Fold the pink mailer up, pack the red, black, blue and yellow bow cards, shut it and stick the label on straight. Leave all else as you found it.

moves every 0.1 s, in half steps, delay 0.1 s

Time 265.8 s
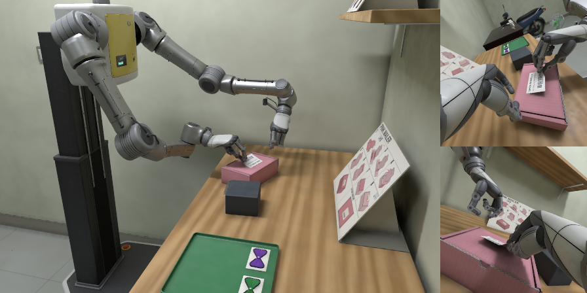C520 R523632575563578493567442454000t518545633i524556636m507554634r489547560e432593515 L554627590476597497509505599010t517468622i518431623m507453580r489456571e491564645

R499492497t496532484
R501484494t495532484
R500478487t495532484
R496478480t495532484m498489494
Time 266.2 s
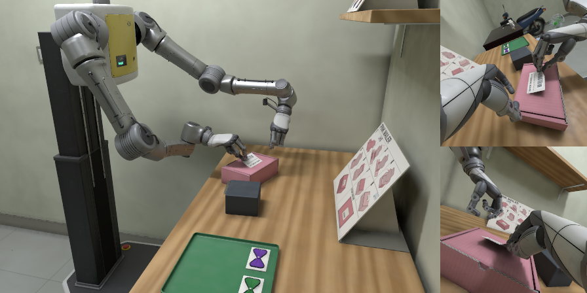C520 R524630574563578493567442454000t518545634i524556635m508554635r489547560e432593514 L554627590476597497509506599010t517468622i518431623m507453580r489456571e491564645

R490488478t495532484i496481491
R484502486t495532484
R482514492t495532483i496482491
R484520501t495532484i495485493m497487493e497500501
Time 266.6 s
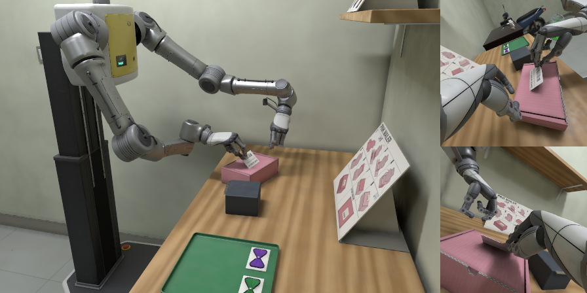C520 R522629571562578493567442454000t518545634i527554635m508556635r489547560e430593511 L554627590476597497509505599010t517468622i518431623m507453580r489456571e491564645

R489516504t495532483i495484492
R495508502t495532484m499486492
Rt495533483i492489494m501484490
Rt495533483
